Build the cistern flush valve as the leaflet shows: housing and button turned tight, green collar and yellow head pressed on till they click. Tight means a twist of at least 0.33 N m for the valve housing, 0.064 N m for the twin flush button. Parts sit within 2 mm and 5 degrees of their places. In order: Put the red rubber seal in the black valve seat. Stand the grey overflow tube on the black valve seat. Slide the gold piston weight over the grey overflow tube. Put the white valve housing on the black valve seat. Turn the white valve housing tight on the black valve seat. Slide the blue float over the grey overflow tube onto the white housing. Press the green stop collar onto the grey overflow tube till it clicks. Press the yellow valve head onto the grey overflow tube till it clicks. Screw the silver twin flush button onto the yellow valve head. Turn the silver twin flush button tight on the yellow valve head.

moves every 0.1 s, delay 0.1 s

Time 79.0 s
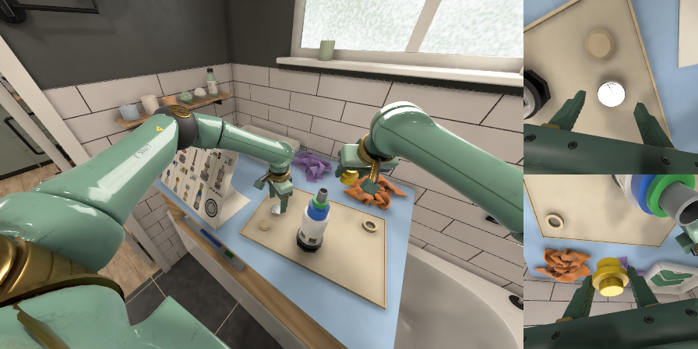C540 R561575346506586550401500512049e598547261 L515624362500600500460500592073e456536337

R463476473
R464481474
R468488477
R477498483
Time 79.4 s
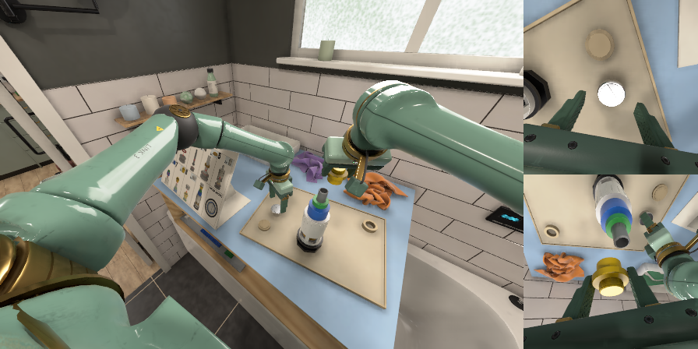C540 R546566335506586550401500512049e596538262 L515624362500600500460500592073e456536337

R486506490
R494506495
R498502498
hold
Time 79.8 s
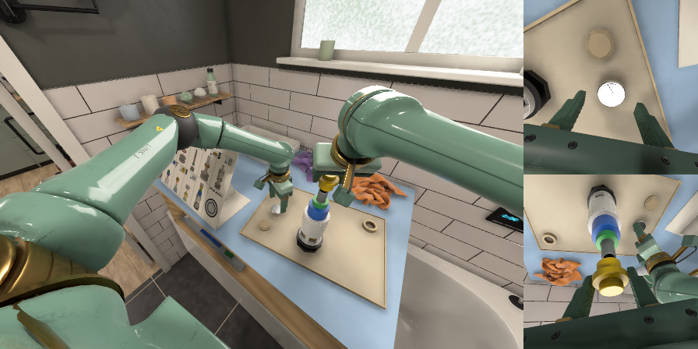C540 R541567331506587549401500512049e595537263 L515624362500600500460500592073e455536337

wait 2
R500500500
R500502500
R499504500
R498505500
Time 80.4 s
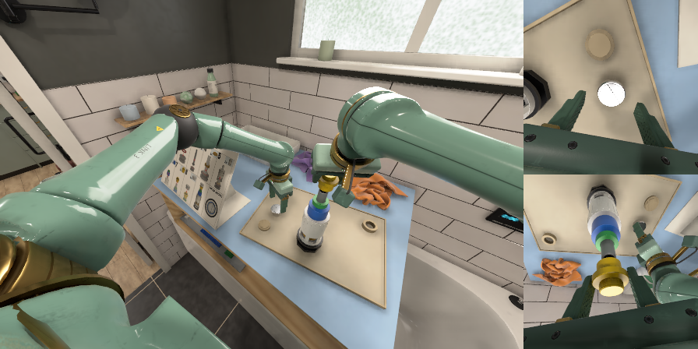C540 R541568332506587549401500512049e595537263 L515624362500600500460500592073e456536337

R498505499
R499505499
R500505499
R500506500
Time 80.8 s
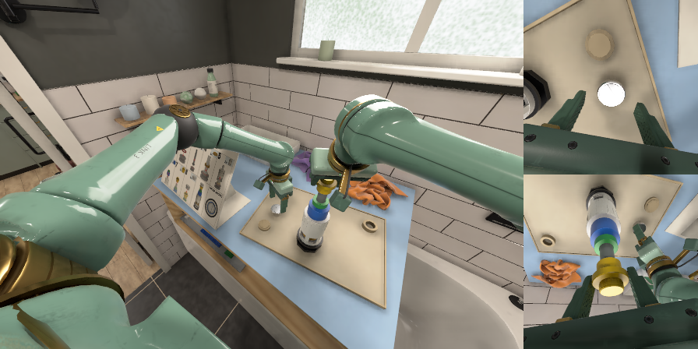C540 R540570332506587549401500512049e594538263 L515624362500600500460500592073e456536337

R500506500
R500505499
R500505499
R500505499
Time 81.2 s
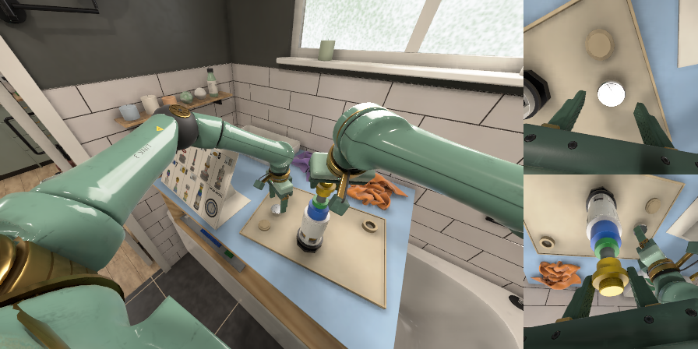C540 R540573332506587549401500512049e595540263 L515624362500600500460500592073e456536337

R499506499
R499507499500500500500
R500507500
R500508500
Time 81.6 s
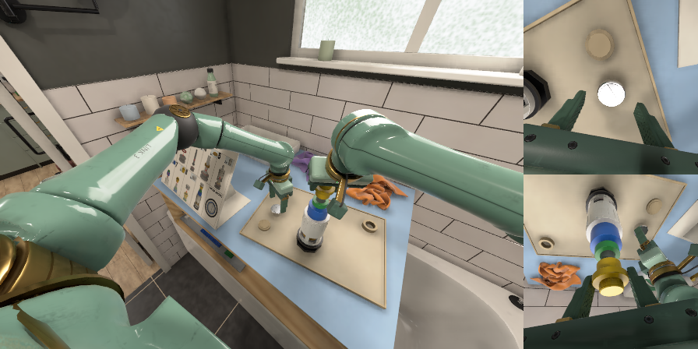C540 R540575332506586550401500512049e595541263 L515624363500600500460500592073e456536337

R499509499
R499510499
R500506500
R500501500
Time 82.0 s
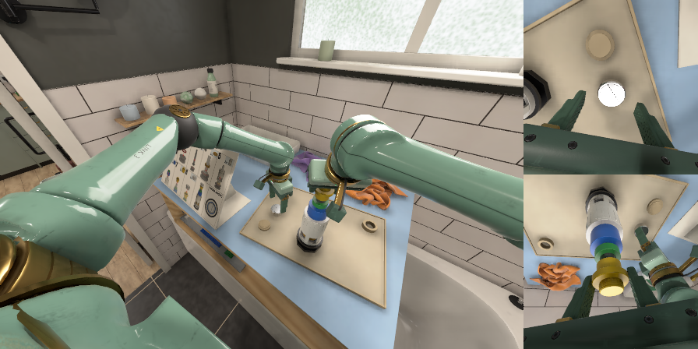C540 R540576332506586550401500512049e595543263 L515624363500600500460500592073e456536337

R500500500
hold
hold
R499500499500500500521
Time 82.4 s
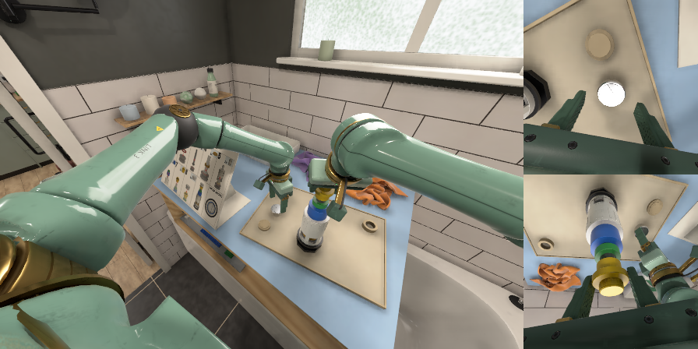C540 R540576332506587550401500512049e595542263 L515624362500600500460500592073e456536337

hold
hold
hold
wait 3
R500487497
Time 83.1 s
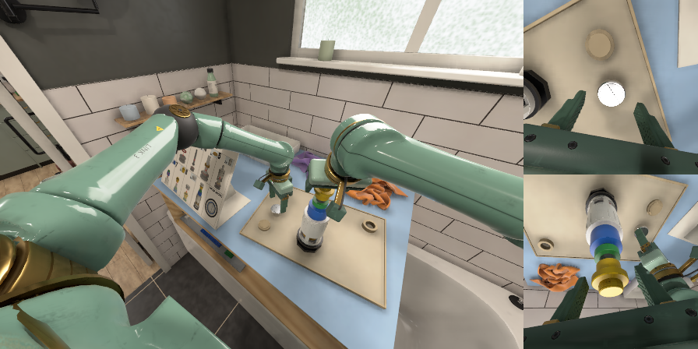C540 R540576332506587550401500512070e595542263 L515624363500600500460500592073e455536337

R500474493
R501470492501499500500
R503474493502498500500
R511481496504497500500
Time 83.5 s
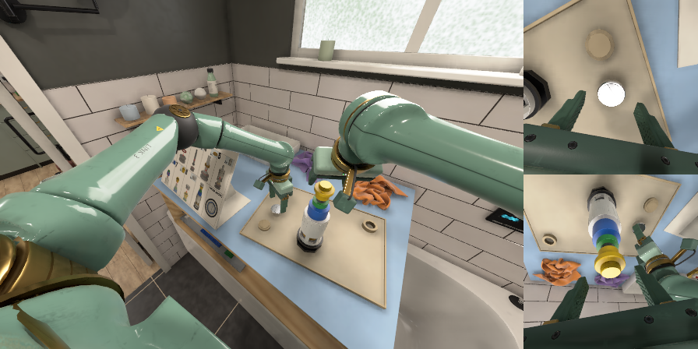C540 R541567329506586551401500511070e596537262 L515624363500600500460500592073e456536337

R521486498505496499505
R533493499507494500500e527518479
R544499501510493500500e533530471
R549507502511493500500e533537465
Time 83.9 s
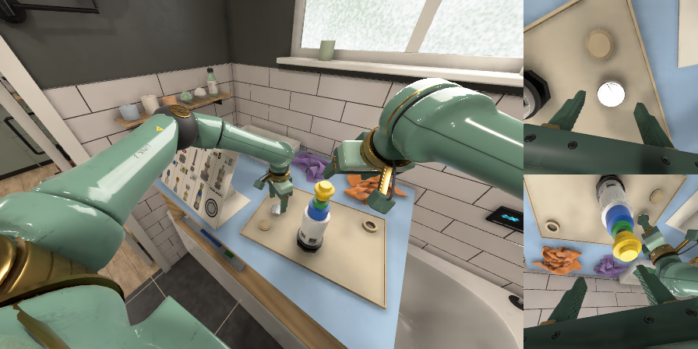C540 R551562328502581559400500504075e604538256 L515624362500600500460500592073e456536337

R547513503511492500500
R541523502511492500500
R535532502511492501500
R528537502511492501500
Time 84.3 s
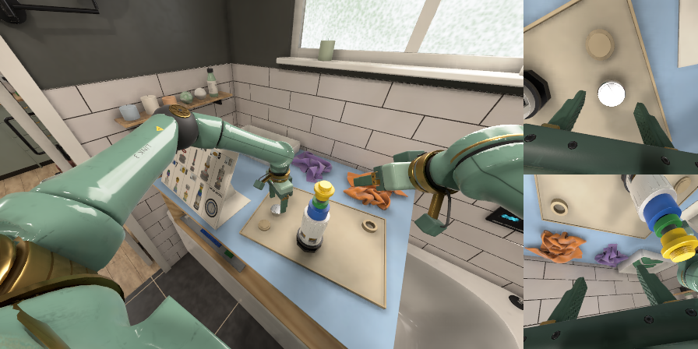C540 R570569329494571571400500492075e615554241 L515624362500600500460500592073e455536337

R525539501511493501500
R523532500509494502500
R522523500507495502500
R514512500505497501500
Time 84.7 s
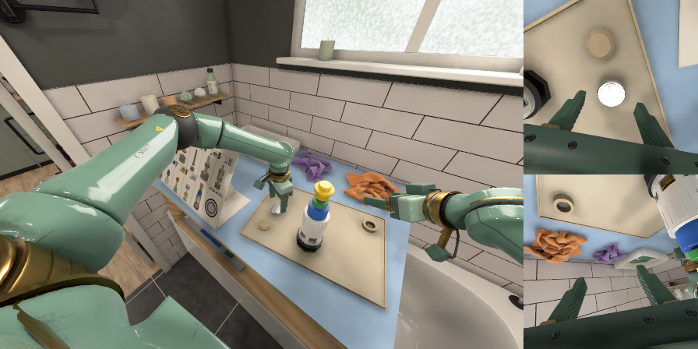C540 R581583330486560579402500482075e619569225 L515624363500600500460500592073e455536337

hold
hold
hold
hold
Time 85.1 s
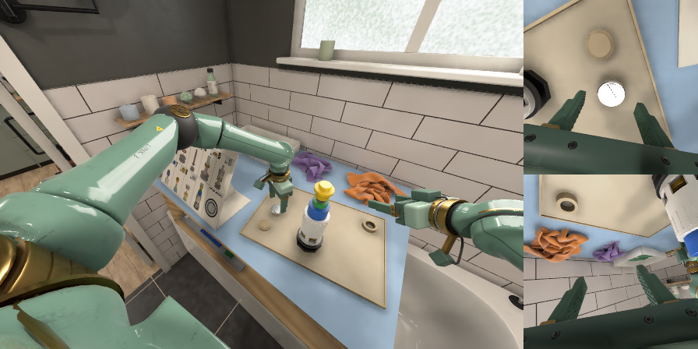C540 R583585330484557581402500480075e620571221 L515624363500600500460500592073e456536337

hold
R499499499
hold
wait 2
L499510500
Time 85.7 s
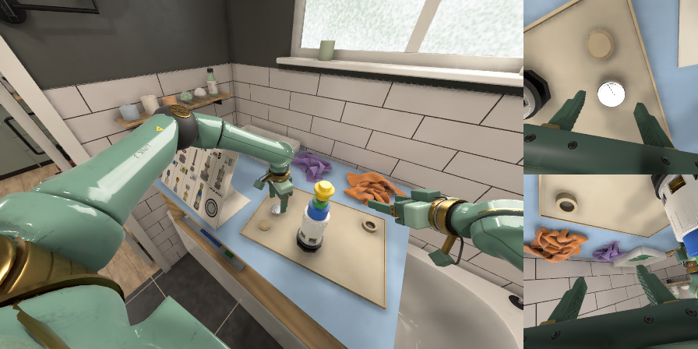C540 R583585330484557581402500480075e619571221 L515624362500600500460500592073e456536337

L499520501
L499524501
L500520501
L500513500
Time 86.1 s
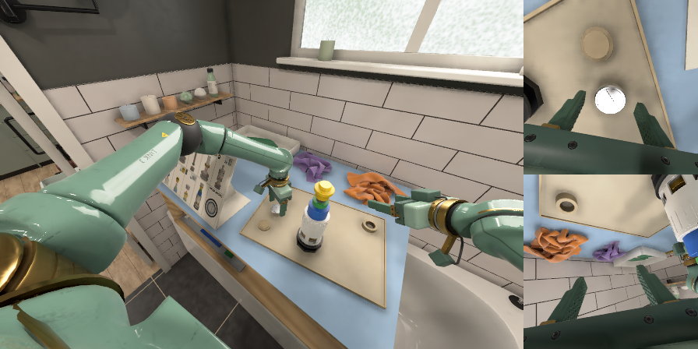C540 R583585330484557580402500480075e619571221 L515630363500600500460500592073e457541337

L500507500
hold
hold
hold
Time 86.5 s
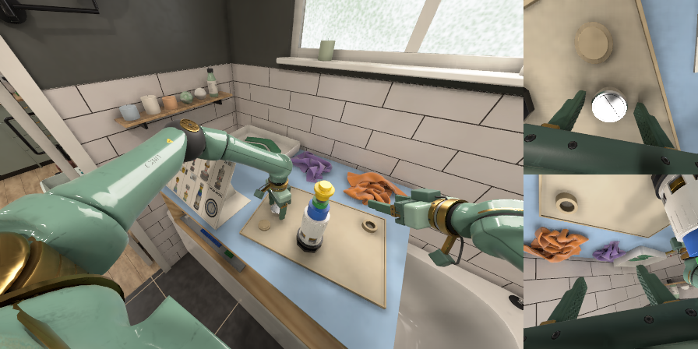C540 R583585330484557580402500480075e619571221 L515635363500600500460500592073e458543337

L499500499500500500460
L499500499500500500460
L500500499500500500460
L500500500500500500490
